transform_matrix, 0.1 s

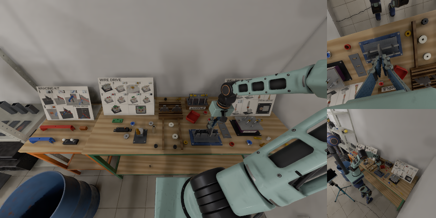R 393 -157 152, 0 0 -100, -2 100 0, 5. Base. Camera -1 136 730, 67 1 -74, 1 -100 0
matrix: -1.000 -0.023 0.004 0.393 -0.023 1.000 0.002 -0.157 -0.004 0.002 -1.000 0.152; gripper: 0.005
base: 0.000 0.000 0.000

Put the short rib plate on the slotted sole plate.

matrix: -1.000 -0.017 0.005 0.393 -0.017 1.000 -0.002 -0.157 -0.004 -0.003 -1.000 0.152; gripper: 0.000
